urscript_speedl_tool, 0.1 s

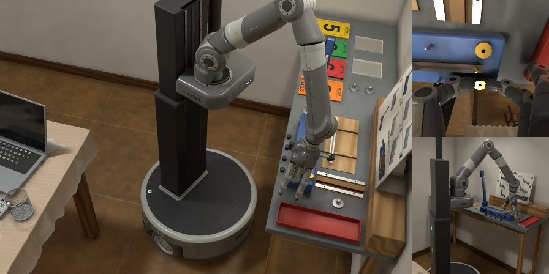R 356 1435 1136, -17 98 4, -25 -1 -97, 16, tips 0 -21 158, 30 94 176, 0 18 160, -30 95 176. Base. Camera 1495, 2 74 67, 100 -2 0

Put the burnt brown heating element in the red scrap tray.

speedl(in_tool([-0.001, 0.004, 0.001, -0.02, -0.01, -0.09]), a=5)
rq_move(228)
set_thumb([0.000, -0.021, 0.011])
set_index([0.000, 0.000, 0.000])
set_middle([0.000, 0.031, 0.011])
set_ring([0.000, 0.000, 0.000])
set_base([0.000, 0.000, 0.00])
